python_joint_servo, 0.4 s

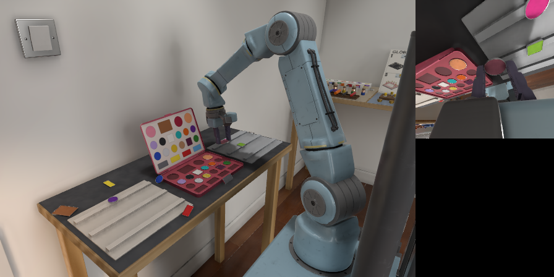R joints 24 22 14 107 -28 73 -10, 480 -104 54, -17 0 -99, -27 -96 5, 35. Torso joints 320. Camera -72 631 441, 59 -71 -38, -77 -63 -1
arm.servo_j([0.411, 0.383, 0.238, 1.860, -0.490, 1.268, -0.178])
arm.gripper.move(0.035)
torso.move(0.320)

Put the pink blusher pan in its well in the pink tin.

arm.servo_j([0.205, 0.341, 0.240, 1.911, -0.410, 1.171, 0.276])
arm.gripper.move(0.033)
